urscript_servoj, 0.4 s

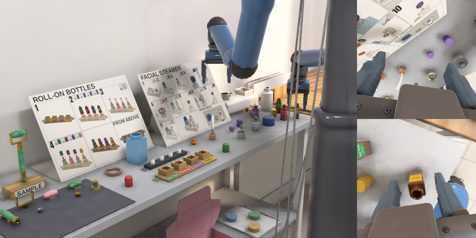R joints -18 33 44 -4 -72 34, 614 -61 54, 12 -3 -99, -26 -97 0, 56. L joints 12 18 97 0 -115 -12, 523 309 206, 0 0 -100, 0 -100 0, 94. Torso joints 818. Base. Camera -1451 514 681, 95 -2 -31, -3 -100 -1
servoj([-0.3085, 0.5821, 0.7746, -0.0697, -1.2535, 0.5885]) # right
rq_move(103) # right
servoj([0.2079, 0.3187, 1.6871, -0.0001, -2.0060, -0.2079]) # left
rq_move(0) # left
set_torso([0.818])
set_base([0.000, 0.000, 0.0000])

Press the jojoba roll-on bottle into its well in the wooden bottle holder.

servoj([-0.3085, 0.6018, 0.7050, -0.0709, -1.2029, 0.5924]) # right
